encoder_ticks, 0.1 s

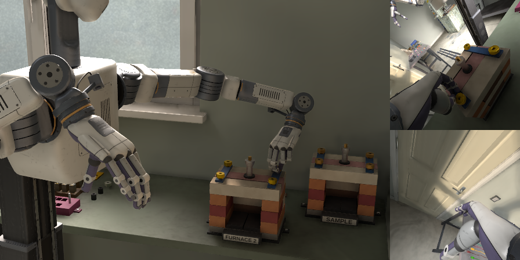R joints 99 89 -65 125 -92 88 -145, 421 -383 490, 0 0 -100, 100 0 0, 96, tips 15 -12 123, 21 106 124, 4 106 125, -13 107 122, -28 104 102. L joints 69 68 -82 46 122 -100 -129, 448 570 207, 1 -2 -100, 25 97 -1, 0, tips 7 -50 116, 24 -65 125, 6 -65 125, -10 -41 62, -21 -40 56. Torso joints 821. Base. Camera 929 -1181 896, -39 87 -30, 91 41 0
3174,3065,1308,3468,1002,3046,404,96,15,-12,123,21,106,124,4,106,125,-13,107,122,-28,104,102,2835,2821,1118,2567,3440,909,583,0,7,-50,116,24,-65,125,6,-65,125,-10,-41,62,-21,-40,56,821,0,0,2048

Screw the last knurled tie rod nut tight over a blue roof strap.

3177,3055,1311,3472,1000,3055,415,96,15,-12,123,21,106,124,4,106,125,-13,107,122,-28,104,102,2831,2814,1114,2539,3432,905,568,40,16,-13,124,24,-71,126,6,-70,125,-10,-41,63,-20,-39,59,821,0,0,2048
